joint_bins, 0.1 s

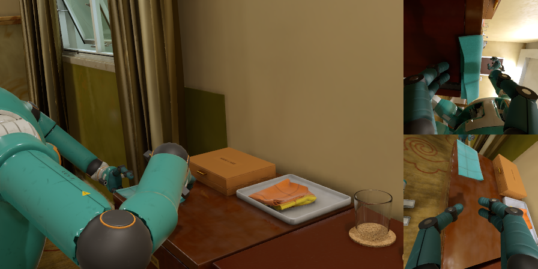R joints 24 80 -8 137 89 -42 37, 399 -159 111, 34 71 -61, 87 1 50, 27, tips 0 -23 146, 12 21 147, -12 22 146. L joints 56 76 -80 81 15 66 -141, 442 244 -12, 16 -98 -9, 1 -9 100, 80, tips 0 49 146, 12 -48 147, -12 -48 146. Torso joints 420. Base. Camera -33 -1063 520, 48 84 -26, 86 -51 -7

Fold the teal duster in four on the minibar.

128 128 128 128 128 128 128 55 128 128 128 128 128 128 128 128 128 128 130 128 130 128 128 128 162 128 128 128 128 128 128 128 128 128 128 128 128 128
